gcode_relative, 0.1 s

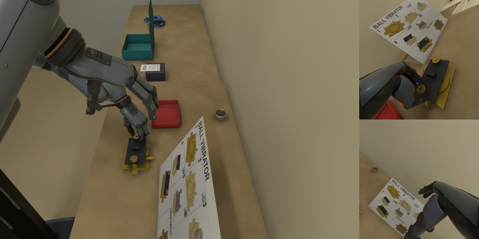R 483 -148 474, 0 0 -100, 100 0 0, 96, tips 17 -13 122, 29 106 123, 6 107 125, -18 107 121. L 460 164 69, -1 -1 -100, -77 64 1, 19, tips 17 -29 123, 25 -66 124, 6 -63 124, -13 -42 57. Base. Camera 553 -529 778, 9 73 -68, 99 -12 -1

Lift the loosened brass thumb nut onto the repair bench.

T2 G91 G1 X0.0 Y0.2 Z1.0 A-0.1 B-0.1 C0.8 S4.6
